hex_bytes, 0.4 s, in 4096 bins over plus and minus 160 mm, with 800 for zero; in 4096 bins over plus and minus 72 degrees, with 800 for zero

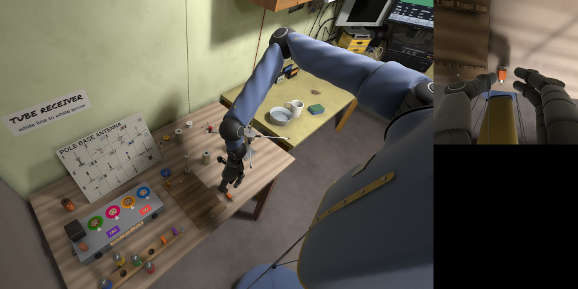R 120 939 587, 1 100 1, 69 -1 72, 32, tips 0 -28 177, 15 26 178, -15 27 178. Base. Camera 1837, 5 74 67, 100 -6 0

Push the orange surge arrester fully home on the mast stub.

7CB79F86480C7FE712C92800800800800800800800800800800800800
